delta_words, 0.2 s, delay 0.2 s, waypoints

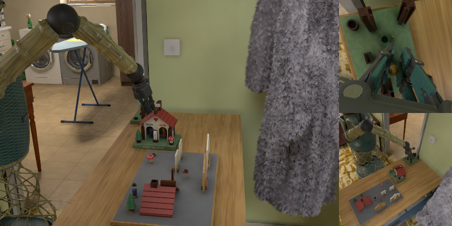R -116 606 1819, 26 91 31, 77 0 -63, 15. Camera 1469, -1 33 94, 100 2 0

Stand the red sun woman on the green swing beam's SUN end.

R right 0 close 5
